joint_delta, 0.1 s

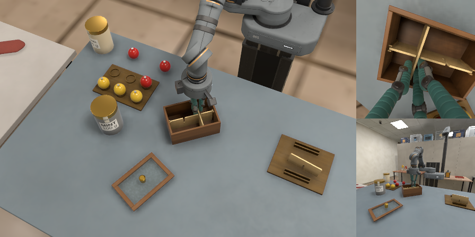R joints 75 -81 42 81 -19 68 66, 533 -109 60, 0 -1 -100, 98 20 0, 15. Torso joints 919. Base. Camera 1154 185 1142, -44 -27 -86, -45 89 -5

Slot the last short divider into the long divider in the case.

R508492485473483551483500 T501 B500500500
